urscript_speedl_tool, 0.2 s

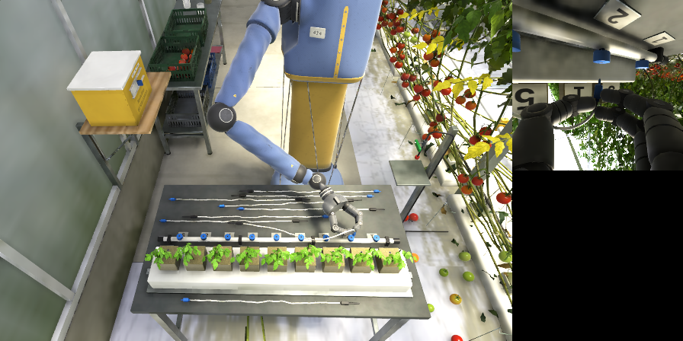R 355 1164 640, 49 20 -85, 87 -4 49, 1, tips 0 -14 159, 15 13 161, -15 6 159. Base. Camera 2056, -3 77 64, 100 4 0

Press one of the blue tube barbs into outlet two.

speedl(in_tool([0.053, -0.010, 0.025, 0.01, 0.02, -0.03]), a=5)
rq_move(255)
set_thumb([0.000, 0.000, 0.000])
set_index([0.000, 0.000, 0.000])
set_middle([0.000, 0.000, 0.000])
set_base([0.000, 0.000, 0.00])
